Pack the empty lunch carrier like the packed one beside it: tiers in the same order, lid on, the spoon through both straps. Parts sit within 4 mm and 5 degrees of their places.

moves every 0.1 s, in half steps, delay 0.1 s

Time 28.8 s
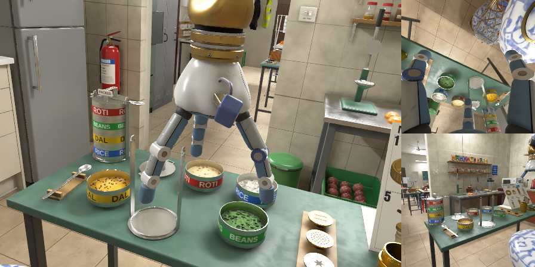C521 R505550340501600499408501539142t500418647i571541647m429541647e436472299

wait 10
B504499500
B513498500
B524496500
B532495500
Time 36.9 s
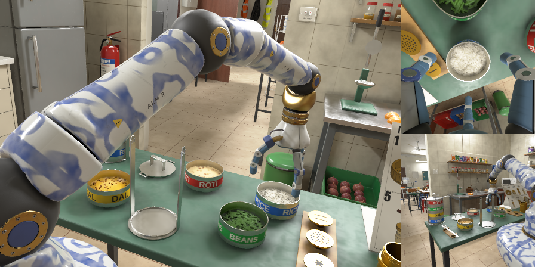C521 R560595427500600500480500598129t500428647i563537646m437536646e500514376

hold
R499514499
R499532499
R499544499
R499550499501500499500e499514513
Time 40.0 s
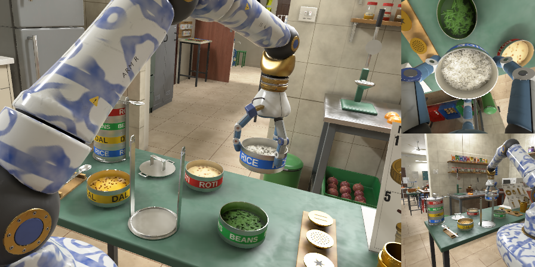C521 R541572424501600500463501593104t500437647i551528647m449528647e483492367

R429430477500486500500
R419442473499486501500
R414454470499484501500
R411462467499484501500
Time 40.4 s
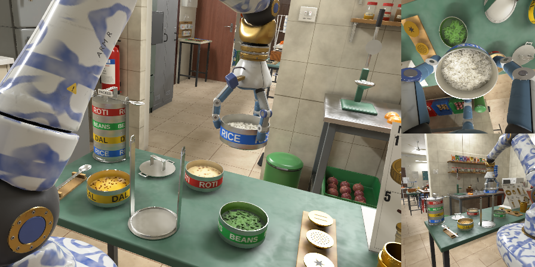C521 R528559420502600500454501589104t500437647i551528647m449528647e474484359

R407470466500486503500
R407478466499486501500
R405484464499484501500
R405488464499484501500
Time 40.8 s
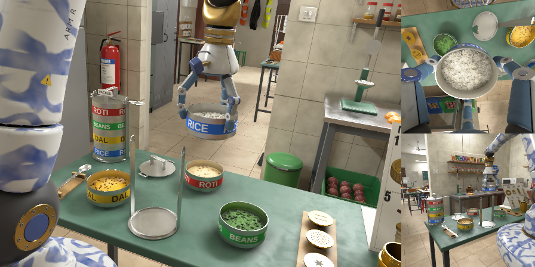C521 R508553413502600500444501583104t500437647i551528647m449528647e463476346

R407492463499486501500
R418498469499488501500
R436504476499490501500
R460506486
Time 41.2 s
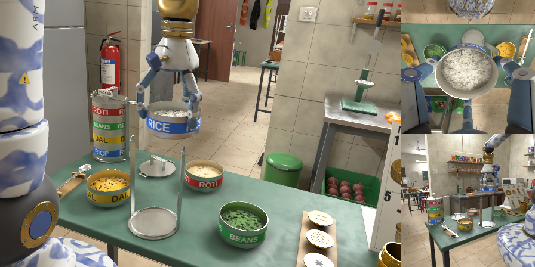C521 R486551405502600500435501576104t500437647i551528647m449528647e454472331

R483502494
hold
hold
hold
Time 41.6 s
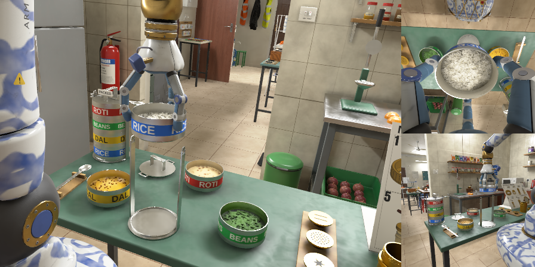C521 R483552404501600500434501575104t500437647i551528647m449528647e454472330

hold
R499512501500498500500
R496524501
R497530500
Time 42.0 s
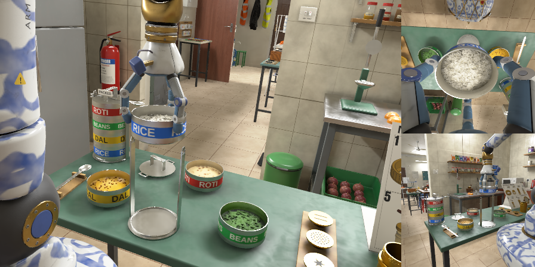C521 R483554404501600500434501575104t500437647i551528647m449528647e454472330

R499532499m518493499
R501540499
R500552500
R500566500
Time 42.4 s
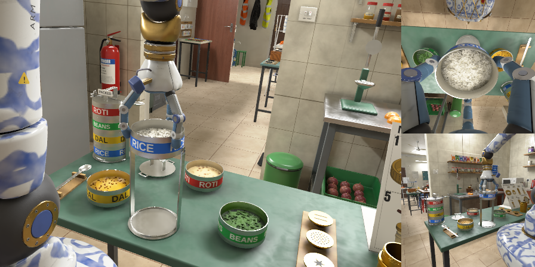C521 R482563404501600500433501575104t500437647i551528647m449528647e454472332

R499576499
R499580499
R499580499
R501578499
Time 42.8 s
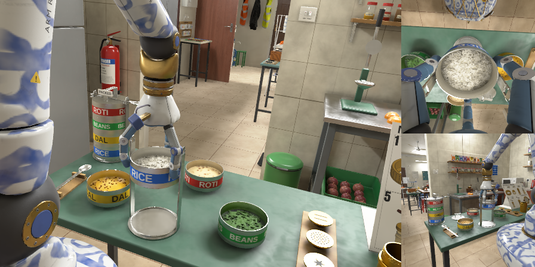C521 R482583404501600500433501574104t500437647i551528647m449528647e458474342

R501578499
R500578500
R499574499
R499558499
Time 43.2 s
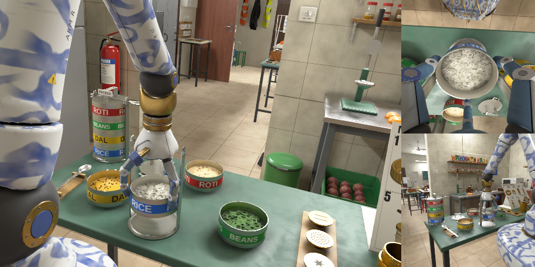C521 R482599404501600500433501574104t500437647i551528647m449528647e461477350

R500538500
R499524499
R499518499
R500508500
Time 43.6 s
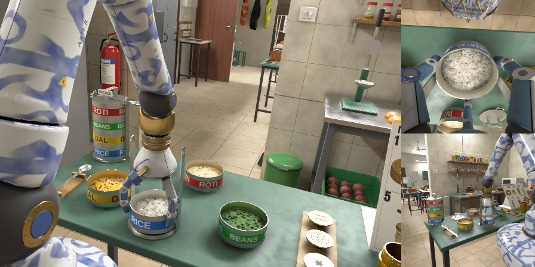C521 R482607404501600500433501574104t500437647i551528647m449528647e463480357

hold
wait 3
R500500500t500505501i491496500m509496500
Rt500499500i500500501m500500501
Ri501500500m499501500
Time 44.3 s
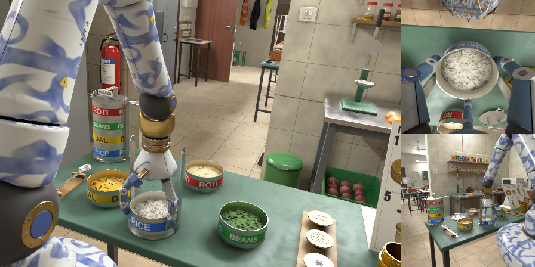C521 R482608404501600500433500574105t500436647i552528647m449528647e464481358

Rt500499500i501501500m499501500
Rt500498500i501501500m499501500
Rt500498500i502502500m498501500
Rt500493500i507505500m492505500
Rt500492500i510506500m490506500
Rt500495499
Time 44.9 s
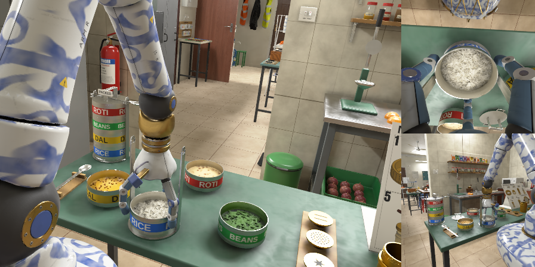C521 R482608404501600500433501574118t500430647i557532647m443532647e464481358

Ri504503499m496503499
hold
hold
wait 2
R500488500
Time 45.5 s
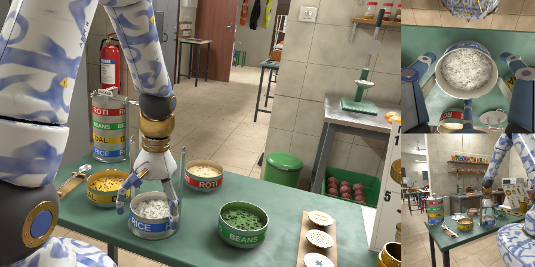C521 R482608404501600500433501574130t500427646i563536646m437536646e464481358

R500468500
R500442500
R500418500
R500402500
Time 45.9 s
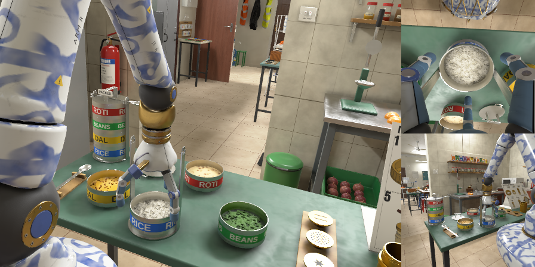C521 R482601404501600500433501574130t500427646i563536646m437536646e462478353

R500396500
R500396500
R500398500
R497400508
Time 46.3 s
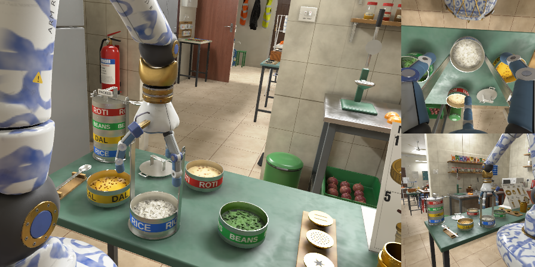C521 R482576404501600500433501575130t500427646i563536646m437536646e456473336

R489406523
R476424544
R460452568
R448482581
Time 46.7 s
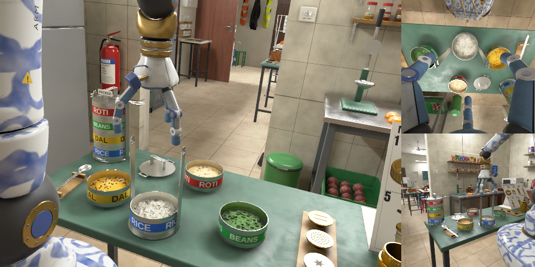C521 R480559408501600500433501575130t500427646i563536646m437536646e455472334

R439510580
R435532573501500501500
R435548565
R438564551
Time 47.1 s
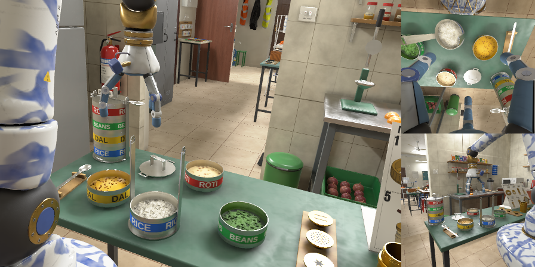C521 R465561427501600500434501575130t500427646i563536646m437536646e455477351

R442578532e484518547
R450584507
R462590482
R476582473
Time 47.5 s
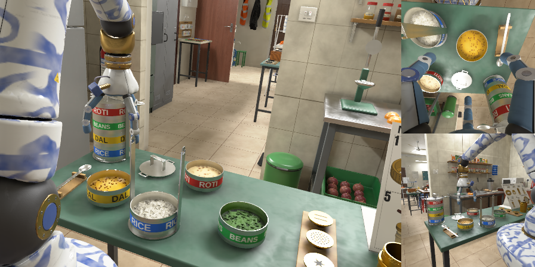C521 R454578432501600500433501575130t500427646i563536646m437536646e453480359

R487566479
R494542486
R499518493
hold
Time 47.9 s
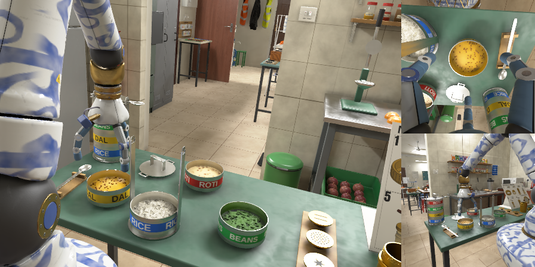C521 R451590428501600500433500575130t500427646i563536646m437536646e452481361

hold
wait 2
R500522500
R500546500
R500560500
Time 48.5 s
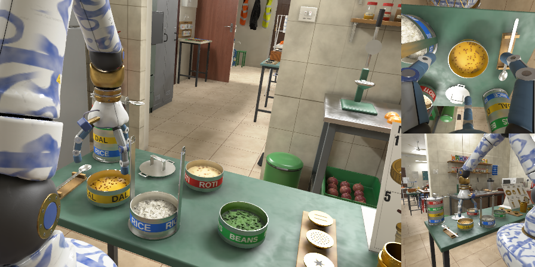C521 R451594428501600500433500575130t500427646i563536646m437536646e452483364

R500562500
R499558499
R499550499
R500528500
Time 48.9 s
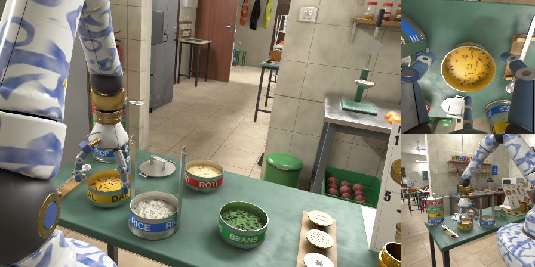C521 R451607428501600500433500574130t500427646i563536646m437536646e453487371

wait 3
R500500500
hold
hold
Rt500506500i497498500m503498500
Rt500511500i492496500m508496500
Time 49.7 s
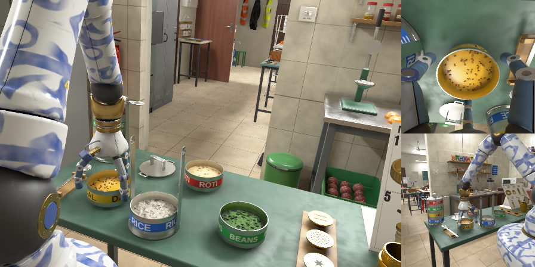C521 R451609428501600500433500575130t500427646i563536646m437536646e453488372

Rt500513500i489494500m511494500
Ri489494500m511494500
Rt500505500i495497500m505497500
Rt500493500
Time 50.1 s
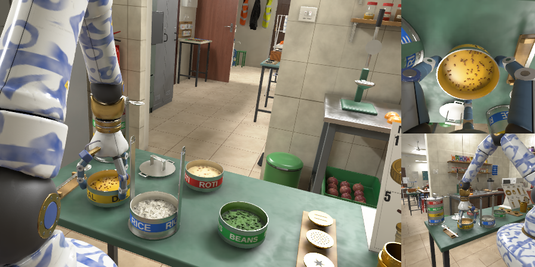C521 R451609428501600500433500575106t500439646i553531646m447530646e453488372

Rt500499501i491495501m508495501
Rt500506501i484491500m515491500
Rt500512501i480489499m520489499
Ri481490499m519491499
R501496499
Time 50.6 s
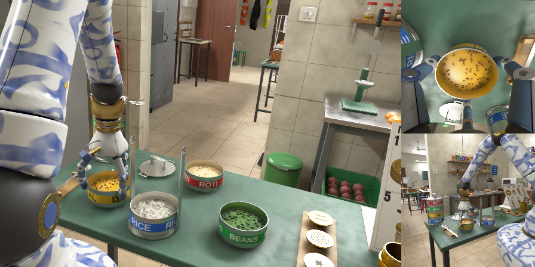C521 R451609428501600500433500575104t500437647i551529646m449528647e453488372

R501476499
R500452500
R497422500
R499398501
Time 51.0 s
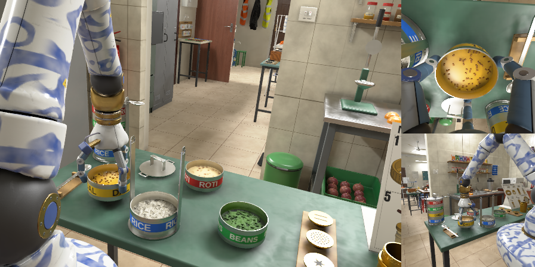C521 R451602428501600500433500575104t500437647i551528646m449528647e453486369

R500390500
R501392499
R503392497
R507390493
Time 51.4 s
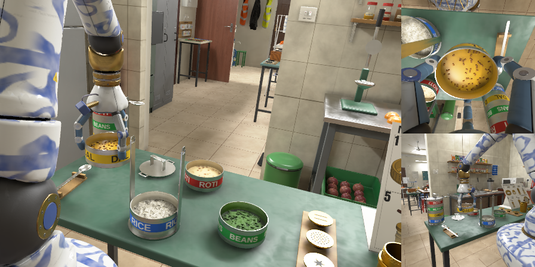C521 R451579428501600501433500575104t500437647i551528646m449528647e452479357

R517394486
R531402477
R547410468
R559420461
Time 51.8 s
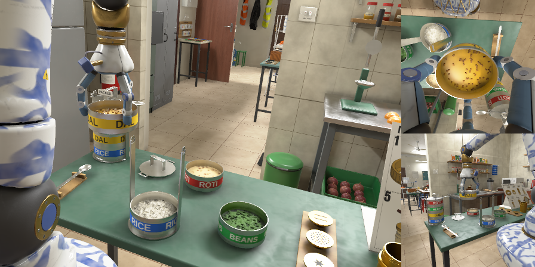C521 R456556424501600501434500575104t500437647i551528646m449528647e452475346

R571438452
R576458446
R581488442500502500500
R578516442
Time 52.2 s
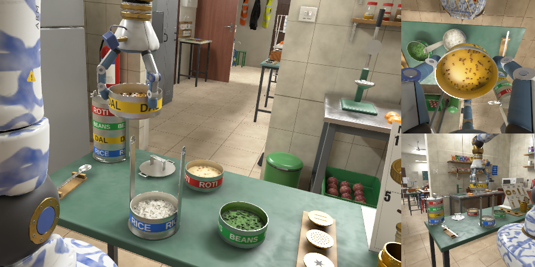C521 R471545413500600501434500575104t500437647i551528646m449528647e453472335

R559532455
R537536472
R517522489
hold
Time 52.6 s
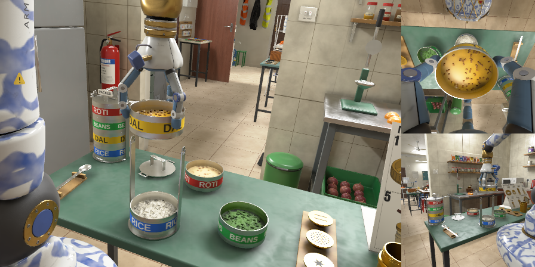C521 R482552404500600501434500575104t500437647i551528646m449528647e454472329

hold
R499498499
hold
R500498500
hold
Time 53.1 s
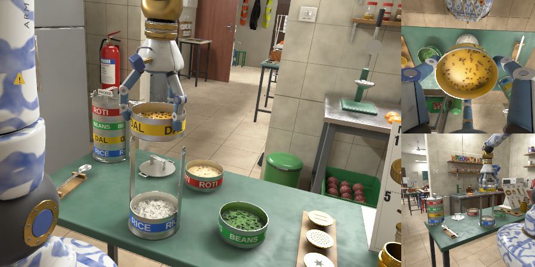C521 R482552404501600501434500575104t500437647i551528646m449528647e453472329

hold
R500510500
R500524500i481492500
R501530499
R501530499
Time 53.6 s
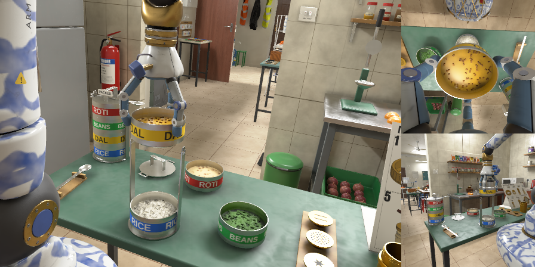C521 R483557404501600500434500575104t500437647i551528647m449528647e454472331

R500536500
R500546500
R500562500
R500574500
